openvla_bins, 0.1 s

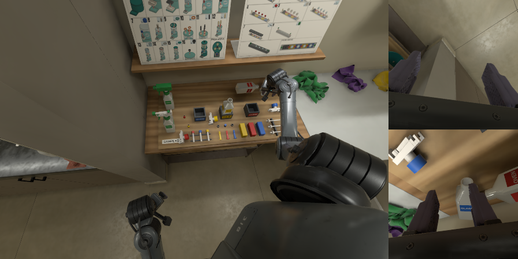R 466 -229 894, 31 11 95, -89 -31 33, 46. L -173 348 651, 0 43 90, -64 69 -33, 94. Base. Head -50 65. Camera 1675, 0 -43 -90

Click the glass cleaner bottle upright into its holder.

127 122 134 128 117 134 126 128 128 128 128 128 128 255 128 128 128 128 128
